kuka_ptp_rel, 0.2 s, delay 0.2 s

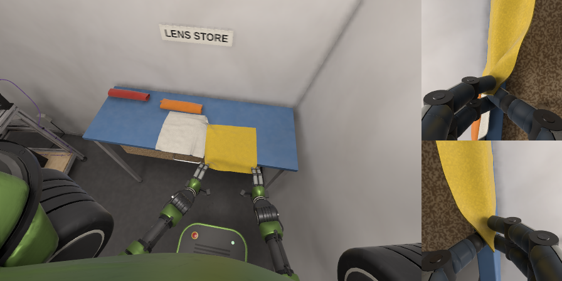R joints -13 -29 99 -7 -23 9, 454 -147 843, 99 17 -5, 5 1 100, 0, tips 0 -5 146, 12 4 147, -12 4 148. L joints -24 -29 99 -17 -24 21, 436 98 841, 96 -26 -5, -5 1 -100, 0, tips 0 4 145, 12 -4 147, -12 0 146. Torso joints 680. Base. Camera 98 11 1670, 51 9 -86, 17 -99 0

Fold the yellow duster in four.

R: PTP_REL {A1 0.35, A2 -0.43, A3 5.33, A4 1.53, A5 -8.45, A6 -1.66}
L: PTP_REL {A1 1.12, A2 -0.44, A3 5.48, A4 4.07, A5 -8.55, A6 -4.51}
